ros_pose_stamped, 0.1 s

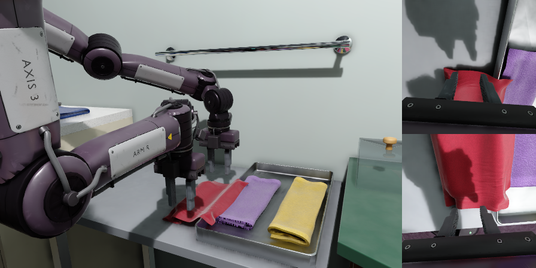R 394 -24 779, -1 0 -100, 39 -92 -1, 40. L 604 74 777, 0 1 -100, 40 -92 -1, 40. Base. Camera 41 -560 1104, 60 76 -25, 78 -62 -4
right_pose: {position: {x: 0.3937, y: -0.0235, z: 0.7787}, orientation: {x: -0.980, y: -0.200, z: 0.002, w: 0.003}}
right_gripper: {position: 0.0398}
left_pose: {position: {x: 0.6037, y: 0.0743, z: 0.7774}, orientation: {x: -0.979, y: -0.206, z: 0.000, w: 0.003}}
left_gripper: {position: 0.0402}
base: {forward: 0.0000, left: 0.0000, turn_left: 0.000}

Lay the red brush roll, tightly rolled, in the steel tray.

right_pose: {position: {x: 0.3962, y: -0.0236, z: 0.7678}, orientation: {x: -0.979, y: -0.202, z: 0.008, w: 0.000}}
left_pose: {position: {x: 0.6023, y: 0.0722, z: 0.7668}, orientation: {x: -0.979, y: -0.206, z: -0.008, w: 0.004}}
base: {forward: 0.0001, left: 0.0000, turn_left: 0.000}
